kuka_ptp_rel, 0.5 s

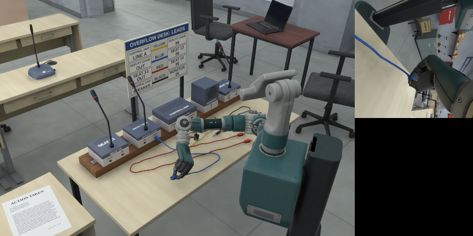R joints 37 58 -44 99 -65 83 44, 438 -161 79, 32 53 -79, -87 50 -1, 3, tips 15 33 124, 16 57 125, 6 44 72, -10 40 64, -21 39 57. Torso joints 651. Base. Camera -28 891 1128, 34 -77 -55, -91 -41 0

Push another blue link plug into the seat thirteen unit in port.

PTP_REL {A1 0.15, A2 1.40, A3 1.97, A4 2.48, A5 -3.71, A6 -13.76, A7 15.86}
GRIP(0.0)
SET_thumb({thumb_x 0.4, thumb_y 2.1, thumb_z -0.7})
SET_index({index_x 1.2, index_y -3.3, index_z -0.9})
SET_middle({middle_x 0.1, middle_y 0.3, middle_z -4.1})
SET_ring({ring_x 0.1, ring_y -0.1, ring_z -4.2})
SET_little({little_x 0.0, little_y 0.5, little_z -3.4})
